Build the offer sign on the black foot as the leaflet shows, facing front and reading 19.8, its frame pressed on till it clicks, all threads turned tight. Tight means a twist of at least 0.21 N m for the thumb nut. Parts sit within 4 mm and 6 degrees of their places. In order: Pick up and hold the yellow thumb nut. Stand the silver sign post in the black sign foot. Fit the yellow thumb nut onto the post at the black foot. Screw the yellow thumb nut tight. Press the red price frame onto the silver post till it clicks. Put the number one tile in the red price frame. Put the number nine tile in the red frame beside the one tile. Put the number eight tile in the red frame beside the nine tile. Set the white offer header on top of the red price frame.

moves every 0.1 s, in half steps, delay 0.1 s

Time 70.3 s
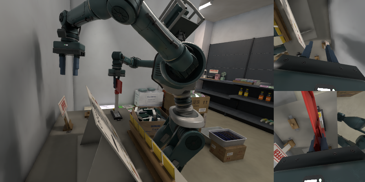C512 R465544469500600499593501537010e492497539 L429515384499599489400500506044e489460344

R499512502
R500516502
R500520502498500500500
R500526502
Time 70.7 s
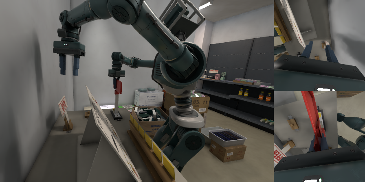C512 R465544469500600499593500537010e492497539 L429515384499599489400500506044e489460344

R500530502
R501534504
R501538504
R496502501500500500500
R499502502
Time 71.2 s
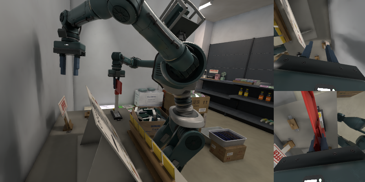C512 R465544469500600499593500536010e492497539 L429515384499599489400500506044e489460344

hold
hold
hold
hold
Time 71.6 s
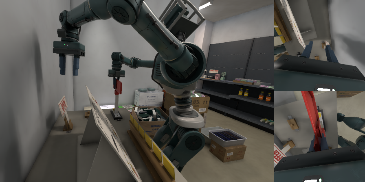C512 R465544469501600500593500536010e492497538 L429515384499599489400500506044e489460344

R500500500
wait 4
R500500500500500500522
hold
hold
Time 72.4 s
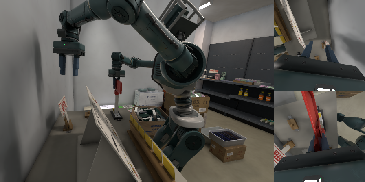C512 R465544469501600500593500536018e492497538 L429515384499599489400500506044e489460344

hold
hold
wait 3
R500480502
R501458504498500500500
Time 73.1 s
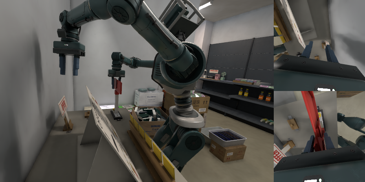C512 R465544469500600500593500536032e492497538 L429515384499599489400500506044e489460344

R499436502
R500420502500500500494
R502416500500506500500e500448492
R509422502502514500500e507436496
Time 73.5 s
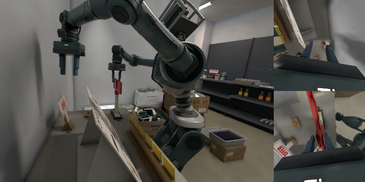C512 R464531470500600499593500536027e492491538 L429515384499599489400500506044e489460344

R520440505502522500500e514446505
R529460509500524500500
R528478512500520500500
R523490509500514498500
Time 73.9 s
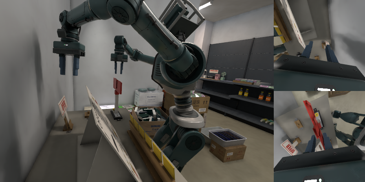C512 R469517471500600499597501522026e494480539 L429515384499599489400500506044e489460344

R513496503
hold
hold
hold
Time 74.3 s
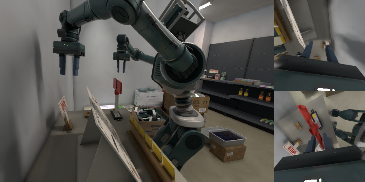C512 R472516472500600499599500516026e496479541 L429515384499599489400500506044e489460344

B499501501
B495505505
B489511509
B483516514
B477521519
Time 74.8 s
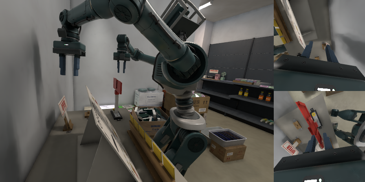C512 R473516468501600499598500518026e496480537 L431515380500599489400500505044e492460341

B473525522
B470528525
B467531528
B464533530
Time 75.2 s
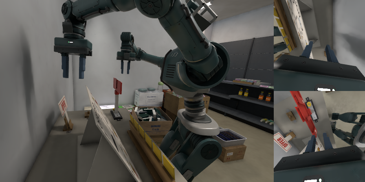C512 R482516450501600499597500524026e500480521 L446515359500599489400500498044e510460325

B463534531
B463534531
B463533530
B465531529
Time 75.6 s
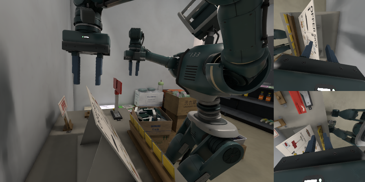C512 R497516426501600499594500533026e508479498 L470515332501599489401500488044e536460304

B468529527
B472526524
B476523520
B481518516
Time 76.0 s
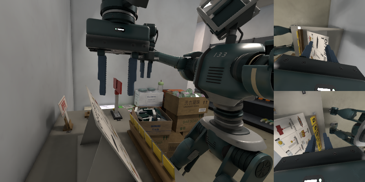C512 R511516406501600499591500541026e517479479 L493515310502599490402500480044e561460288

B486513512
B491508507
hold
hold
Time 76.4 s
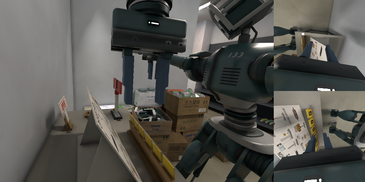C512 R519516397501600499589500545026e521479470 L504515301502599490403500476044e573460281

hold
hold
hold
R505514488501500498500
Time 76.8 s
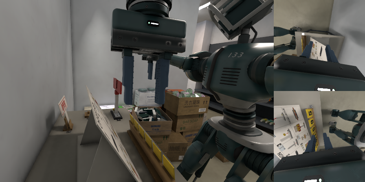C512 R519516398501600499589500545026e521479470 L503515301502599490403500476044e573460281

R510534475501502496500
R517554461503504495500
R524568449504504493500
R527574442506506490500
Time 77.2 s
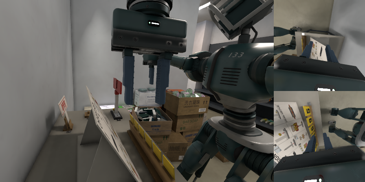C512 R521523392503600500590497543026e519482465 L504515301502599490403500476044e573460281

R528578439505506488500
R528580439505506488500
R528580439505506488500
R527574442503506489500
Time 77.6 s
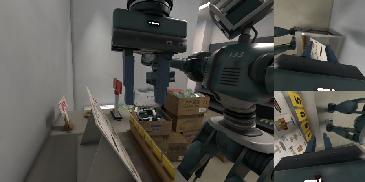C512 R526538381511599504591488540026e516491451 L504515301502599490403500476044e573460281

R524566449502504491500
R517550463503504495500
R512532474501502498500
R505514486
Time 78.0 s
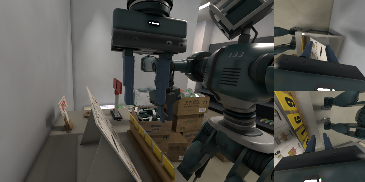C512 R532555368519598508591480535026e516499438 L504515301502599490403500476044e573460281

R501504498
hold
hold
hold
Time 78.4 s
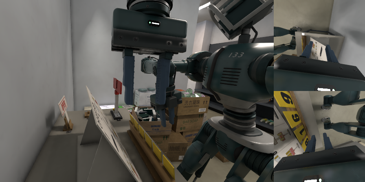C512 R533557366519598508591480535026e516500437 L504515301502599490403500476044e573460281

hold
hold
R498498500
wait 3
R482502492
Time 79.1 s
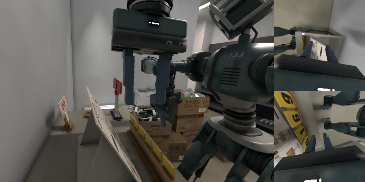C512 R532556366519598507591480535026e516500437 L504515301502599490403500476044e573460281

R459502485
R439506478
R425514473500498498500
R434524475
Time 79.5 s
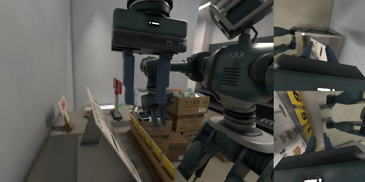C512 R524557364519598507591479535026e516500434 L504515301502599490403500476044e573460281

R450532482
R475538490
R493542498
R502540501
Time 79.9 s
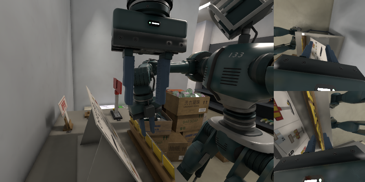C512 R513565360520598508591478536026e518504428 L504515301502599490403500476044e573460281

R507534502
R505518503
hold
R500500500
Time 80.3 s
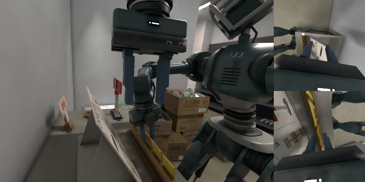C512 R514571360520598508591479536026e518507428 L504515301502599490403500476044e573460281

hold
R500500500500500500474
hold
hold
hold
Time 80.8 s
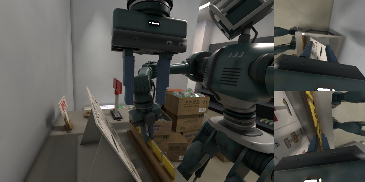C512 R514571360520598508591479536011e518507429 L504515301502599490403500476044e573460281

hold
hold
R498496500
R496478499
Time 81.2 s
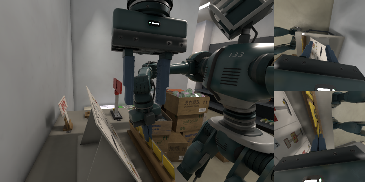C512 R514571360520598508591479536002e518507429 L504515301502599490403500476044e573460281

R491456496
R486430493
R482412492
R480404495500500502500
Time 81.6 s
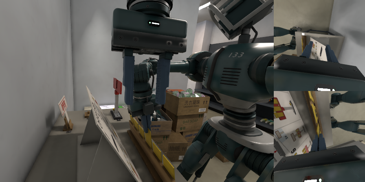C512 R512559359520598507591479536002e518502428 L504515301502599490403500476044e573460281

R479400497499500504500
R477400506499498504500
R474404519499498504500
R470414538499500504500
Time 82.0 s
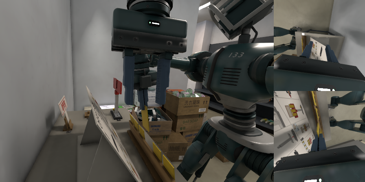C512 R507536360517598507591482537002e518491427 L504515301502599490403500476044e573460281

R467424556499500504500e500446548
R467436572499500504500e501444564
R467446581499500504500e503456571
R466456587499500504500e506460575
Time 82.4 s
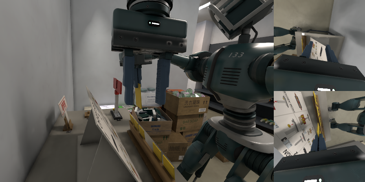C512 R500520373513599506592485537002e518479437 L504516301502599490403500476044e573460281

R467460589499500504500e511464576
R467464591499500504500e513476575
R468468593499500504500e518474572
R468468593499500504500e522476571
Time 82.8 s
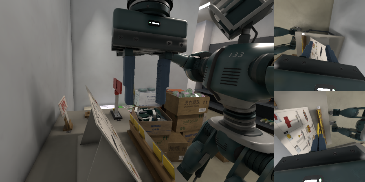C512 R492511393510599504592489537002e520472454 L504515301502599490403500476044e573460281

R468470595499500504500e521488567
R468472595500500506500e522492563
R468474595500502506500e527484559
R468474595499502504500e528486553
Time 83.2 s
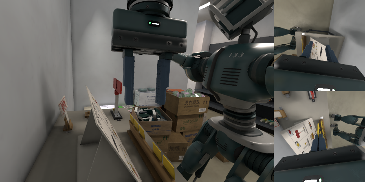C512 R486505415506600503593493537002e525468469 L504515301503599490403500476044e573460281

R468476597499500504500e525496549
R468478597499500504500
R468480597499500504500e524496539
R470482594499500504500e525490535
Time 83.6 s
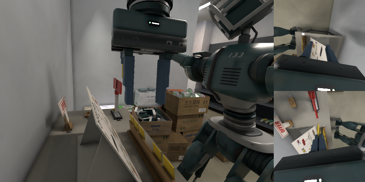C512 R479500436503600501593497536002e531467481 L504515301502599490403500476044e573460281

R471486590501500504500e519498528
R475498574501500504500e514506523
R483508554
R489518532500500502500
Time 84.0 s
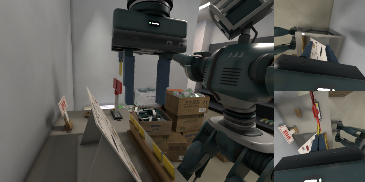C512 R473498454501600501593499537002e535467488 L504515301502599490403500476044e573460281

R495524514500500502500
R499518504
R500506500
hold
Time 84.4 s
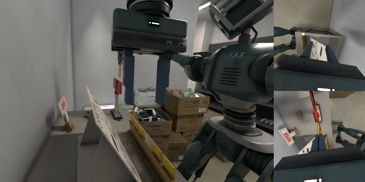C512 R472502458500600501593500537002e536469490 L504515301502599490403500476044e573460281

hold
R501512496
R502524493498500499500
R499528496
R497526497
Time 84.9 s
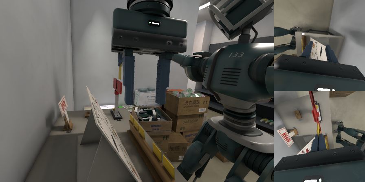C512 R473505457500600500593500537002e536470491 L504515301502599490403500476044e573460281

R497526497
R496522499
R498516499
R498516499
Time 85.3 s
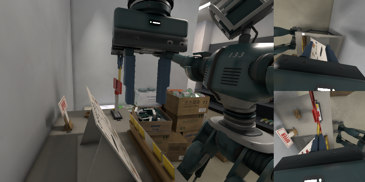C512 R472509456500600500593500537002e535472491 L504515301502599490403500476044e573460281

hold
hold
R498508500
R497502503
R497506503
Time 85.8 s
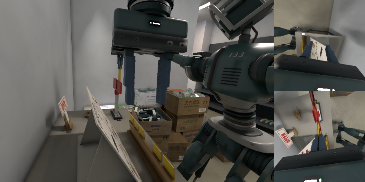C512 R472509456500600500593500537002e535472491 L504515301502599490403500476044e573460281

R498512500
hold
hold
hold
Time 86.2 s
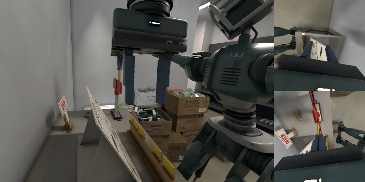C512 R472511457501600500593499537002e535473492 L504515301502599490403500476044e573460281

R500520500
R500540500
R500552502
R500554502
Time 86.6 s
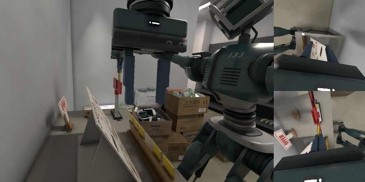C512 R472515457500600500593500537002e535474493 L504515301502599490403500476044e573460281

R500544500e501508506
R500530500
hold
R500504500500500500518
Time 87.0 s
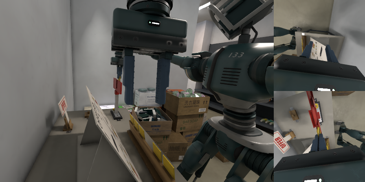C512 R472524457500600500593500537002e536477494 L504515301502599490403500476044e573460281

R500506500
hold
hold
hold
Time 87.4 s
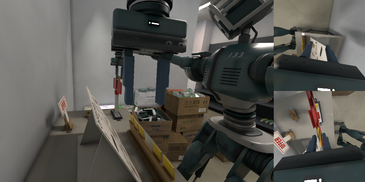C512 R472525457500600500593500537020e536477495 L504515301502599490403500476044e573460281

R500498500
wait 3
R500482500
R500464500500500500506
R503458495
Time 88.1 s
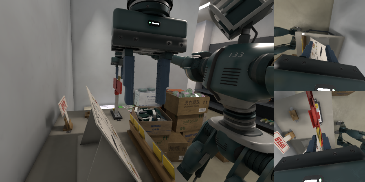C512 R472524457500600500593500536020e536477494 L504515301502599490403500476044e573460281

R508464490500500498500
R519478477
R532494461501500498500
R544510446503500495500
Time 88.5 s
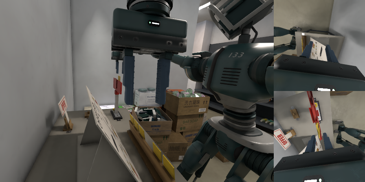C512 R473516455501600499593499536026e536474493 L504515301502599490403500476044e573460281

R553524433502500493500
R558536428502500493500
R561540429502500493500e490498486
R559544430502502493500
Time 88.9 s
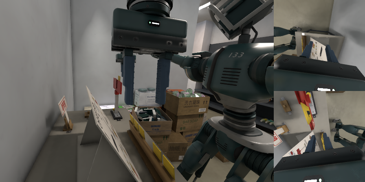C512 R483520442504600502593495536026e535474492 L504515301502599490403500476044e573460281

R557546430502502493500
R557548430502500491500
R555548433500500492500
R553552433500500494500
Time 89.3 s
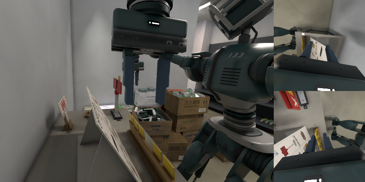C512 R498531424510599504593489535026e530475486 L504515301502599490403500476044e573460281

R554554435502500493500e472508453
R554556435502500493500e473508449
R552556437502500493500e472516447
R548556443502500493500e475520449
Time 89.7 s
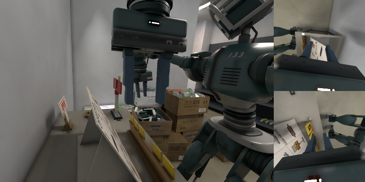C512 R510543409515599506592484535026e524477476 L504515301502599490403500476044e573460281

R541554449500500494500e478522452
R528546464e485520465
R516532482500500498500
R506518492
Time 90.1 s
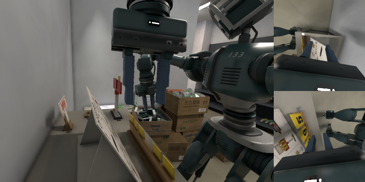C512 R518555398519598508592480535026e519482465 L504515301502599490403500476044e573460281

hold
hold
hold
R482500494
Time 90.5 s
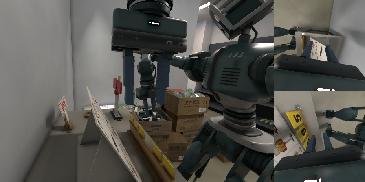C512 R519557397519598507591479535026e519483464 L504515301502599490403500476044e573460281

R464500486
R443506477
R429514472
R438522474500498500500
